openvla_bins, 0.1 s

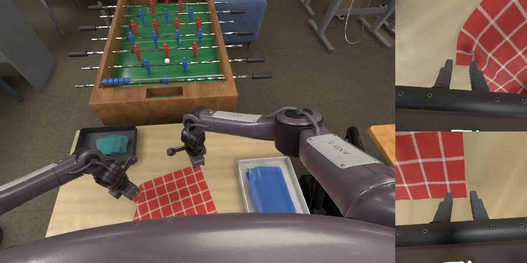R -12 134 817, 1 55 83, -35 -78 52, 30. L -263 241 750, 3 54 84, 84 44 -31, 29. Base. Camera 814, 0 -52 -85

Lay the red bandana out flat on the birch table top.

128 133 136 128 128 128 69 128 132 135 129 126 125 67 128 128 128
